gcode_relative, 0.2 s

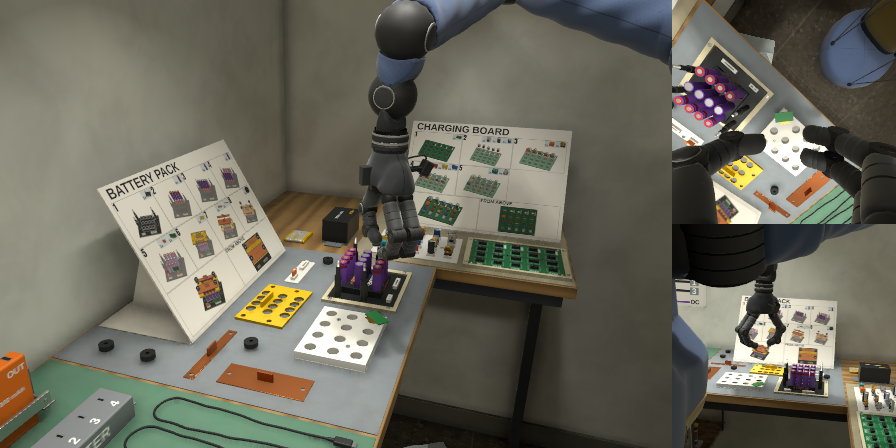R 624 -216 954, 1 1 -100, -62 78 0, 40, tips 0 -32 159, 15 31 160, -15 31 160. Base. Camera 459 615 1320, 27 -90 -35, -96 -30 1

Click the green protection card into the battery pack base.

G91 G1 X0.0 Y0.0 Z0.0 A0.0 B0.0 C0.0 S93.6
M100 (thumb) 0.0 -28.8 14.8
M100 (index) 0.0 33.2 14.9
M100 (middle) 0.0 33.2 14.9
